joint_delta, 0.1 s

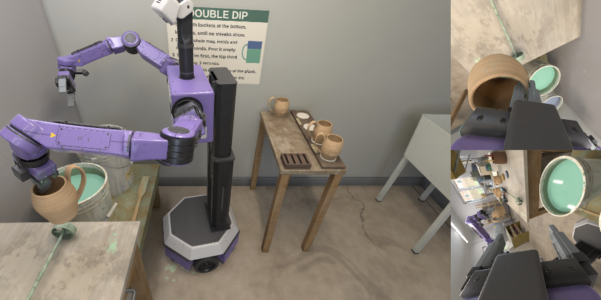R joints 125 33 33 70 42 -87 13, 594 -149 1092, -7 88 -47, 4 -46 -88, 94. L joints 155 72 35 87 -32 -101 86, 517 457 1101, 24 -22 -95, 70 -64 33, 11. Torso joints 735. Base. Camera 160 1064 1629, -22 -77 -60, -97 24 5

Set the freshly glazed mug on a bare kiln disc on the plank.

R501501500502499502499501 L502500499501501496503489 B500500537
